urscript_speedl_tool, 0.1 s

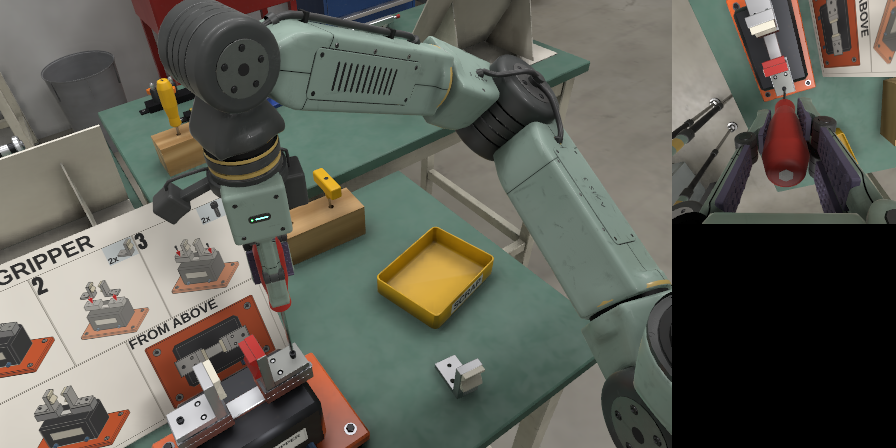R -97 399 361, 0 100 0, -27 0 96, 26. Base. Camera 697, -5 67 74, 100 8 0

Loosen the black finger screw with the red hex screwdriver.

speedl(in_tool([0.000, 0.000, 0.000, 0.00, 0.00, 0.00]), a=5)
rq_move(219)
set_base([0.000, 0.000, 0.00])
